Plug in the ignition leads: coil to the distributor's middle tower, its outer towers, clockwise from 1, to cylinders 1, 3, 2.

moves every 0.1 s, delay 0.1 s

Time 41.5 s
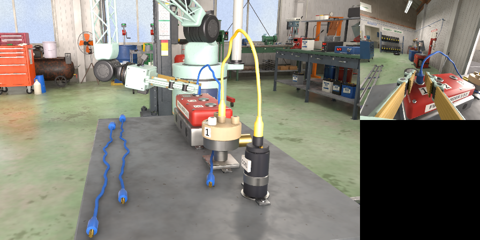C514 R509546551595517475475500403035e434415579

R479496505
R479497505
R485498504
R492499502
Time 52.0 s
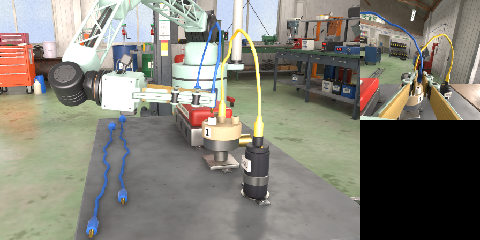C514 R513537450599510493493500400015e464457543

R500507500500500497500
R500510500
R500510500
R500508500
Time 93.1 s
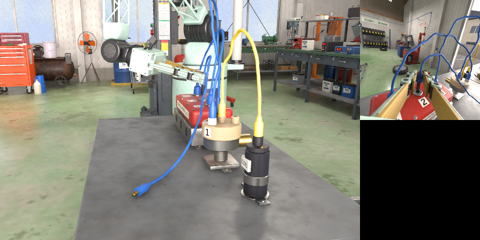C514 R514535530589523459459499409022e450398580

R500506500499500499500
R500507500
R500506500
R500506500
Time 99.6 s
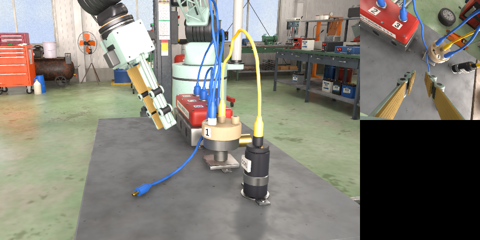C514 R485553454537593498552477418035e484416552

R495510463494491517500
R494510462494491517500
R494510462494490516500
R493511462494491516500
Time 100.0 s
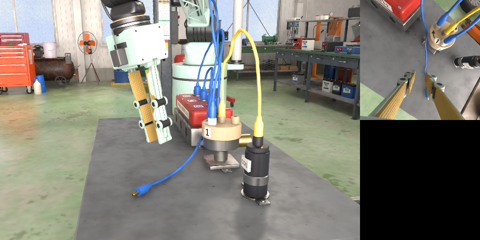C514 R483556437516599495568485428035e493426545

R494511464494491516500
R495509469494492514500
R496508474495494512500
R497506481496495509500
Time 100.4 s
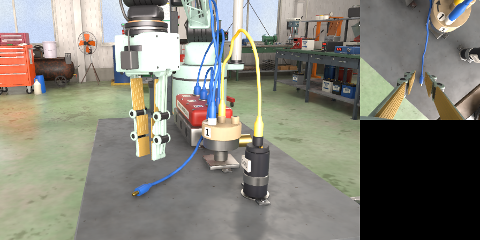C514 R480560422497599490578496438035e501436539

R498505487497496506500
R498503494498498504500
hold
hold
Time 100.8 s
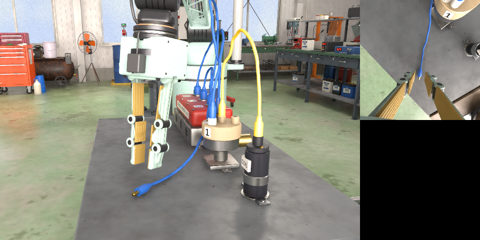C514 R479561417491599487581500442035e503438538

hold
R500501500
hold
hold
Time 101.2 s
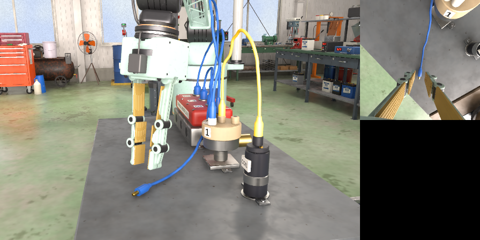C514 R479562417490599487581500442035e503437538

R500501500
hold
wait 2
R499507499
R498515498499500500500
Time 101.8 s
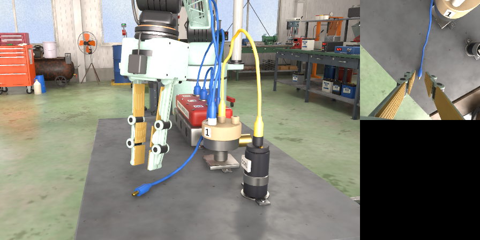C514 R479562417490599487581500442035e503438538

R498521497
R498520497499499500500
R499518497
R499515498
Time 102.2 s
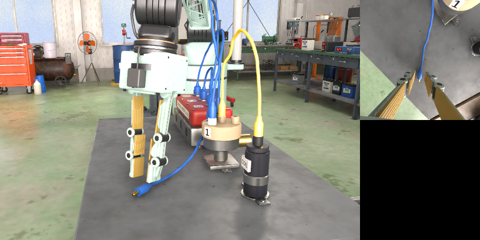C514 R479570416490599486582500442035e502442536

R499509499
R499507499
hold
R500502500
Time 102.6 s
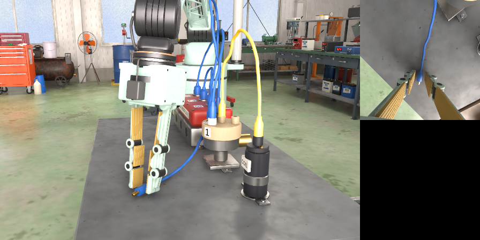C514 R478575415490599486582500443035e502446535

hold
R500500500500500500465
hold
hold
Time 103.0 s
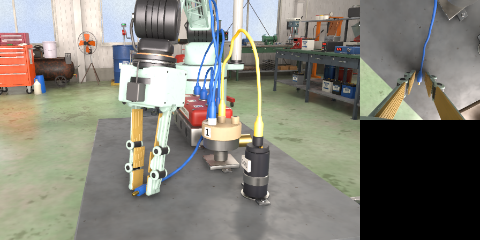C514 R478575415490598486582500443035e502446535

hold
hold
hold
hold
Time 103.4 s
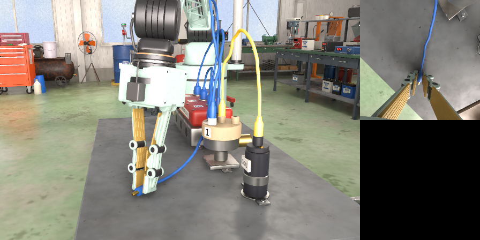C514 R478575415490598486582500443016e502446535

hold
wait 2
R500493500
R501484501
R503471503501499501500
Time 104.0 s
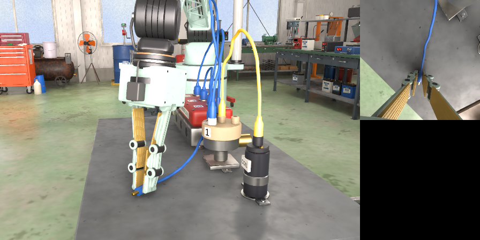C514 R478574415490598486582500443016e502445536

R505463505503497502500
R509455511506493503500
R512452514509489505500
R514452517511488507500
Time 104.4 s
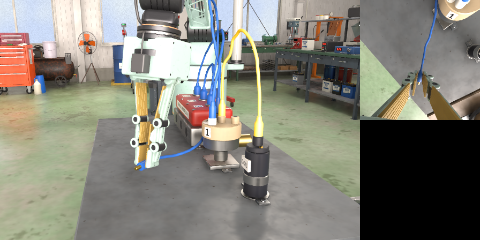C514 R481556419488599489586505450016e506433539

R514455518513487508500
R514456520513487508500
R514455520513487507500
R514454521513487508500
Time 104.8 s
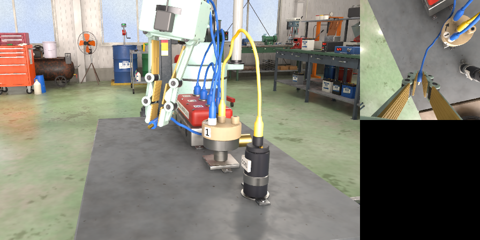C514 R487536427478598500593521470016e515426542

R515455521514486508500
R517453521514486508500
R518454520514487507500
R520455520514487508500
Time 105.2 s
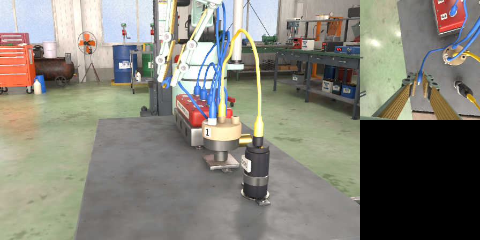C514 R493518435469595509594532492016e522421544

R523457519514487508500
R527461517513487508500
R530464515514487509500
R533466513514488509500
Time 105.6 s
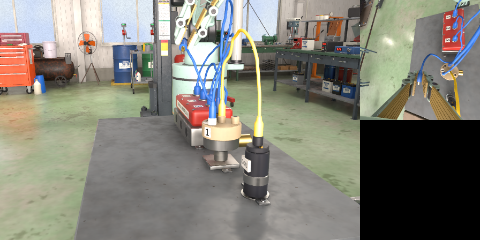C514 R504497444455587518589542521016e536417546

R536470512513488509500
R539475512513488510500
R542479510513488510500
R543486508513488510500
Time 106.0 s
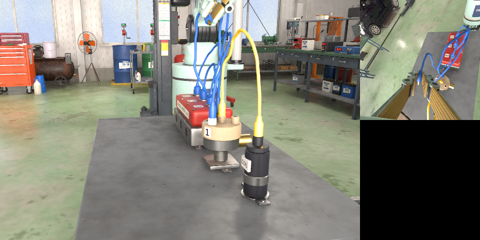C514 R518485448443579521579546542016e548419546

R541492507513488510500
R540501505513488510500
R538510502513488510500
R533519499513488510500
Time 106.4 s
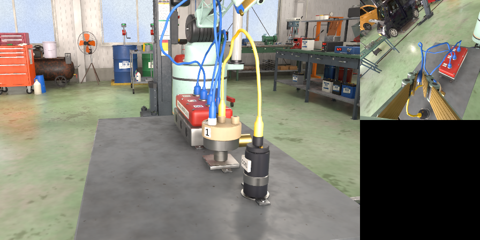C514 R536481451429567522562545564016e564427546

R528527497513488509500
R521534496513488509500
R515538496512488509500
R508542496512488509500
